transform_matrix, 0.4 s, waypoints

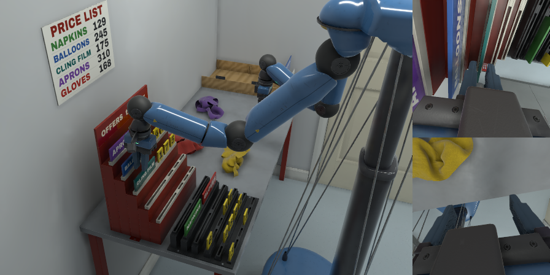R 371 -342 212, 0 0 -100, 0 -100 0, 94. L 638 343 288, 6 0 -100, -100 0 -6, 18. Base. Camera 66 1286 1097, 28 -79 -54, -94 -34 1
right matrix: 1.000 -0.001 0.000 0.371 -0.001 -1.000 0.001 -0.342 0.000 -0.001 -1.000 0.212; gripper: 0.094
left matrix: 0.004 -0.998 0.062 0.638 -1.000 -0.004 0.004 0.343 -0.004 -0.062 -0.998 0.288; gripper: 0.018
base: 0.000 0.000 0.000

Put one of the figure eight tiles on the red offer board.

right matrix: 1.000 -0.001 0.001 0.371 -0.001 -1.000 0.001 -0.342 0.001 -0.001 -1.000 0.212
left matrix: 0.006 -0.974 0.224 0.589 -1.000 -0.005 0.005 0.320 -0.003 -0.224 -0.974 0.323
